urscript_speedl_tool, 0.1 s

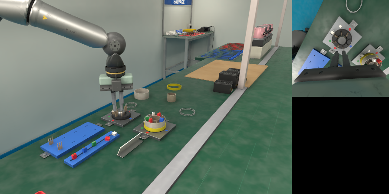R -105 323 704, 0 100 0, 99 0 14, 12. Base. Camera 386, -1 37 93, 100 1 0

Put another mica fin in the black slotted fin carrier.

speedl(in_tool([-0.155, -0.149, 0.000, 0.00, 0.00, 0.67]), a=5)
rq_move(228)
set_base([0.000, 0.000, 0.00])
